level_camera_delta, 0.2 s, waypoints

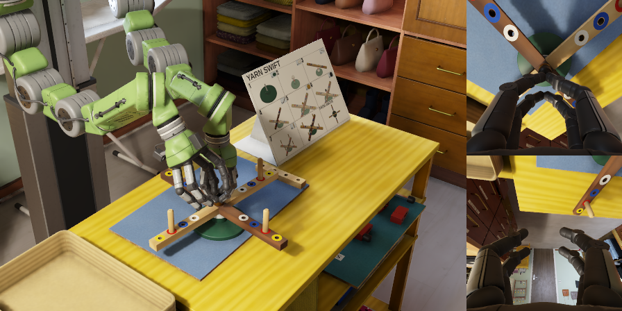R -43 740 1037, 49 82 -29, 51 0 86, 50, tips 18 -33 147, 18 33 147, -18 33 147, -18 -33 146. L -31 871 1225, 1 100 0, 100 -1 4, 0, tips 18 8 146, 18 -4 145, -18 -6 147, -18 6 147. Base. Camera 987, 0 53 85, 100 -1 0

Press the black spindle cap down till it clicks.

R502502498500500500499t500500500i500501500m500500500r500501500 L501518501500500501501t500493498i500508498m500510496r500490496 B500500500
